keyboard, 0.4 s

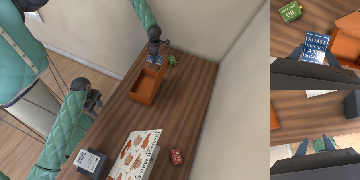R -177 799 368, 22 97 -10, -41 0 -91, 51. L 170 819 785, 17 98 -6, -36 0 -93, 74. Base. Camera 1801, 3 85 53, 100 -3 0

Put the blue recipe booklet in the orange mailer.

R> d1 L> a33 f4 s96 e2 x6
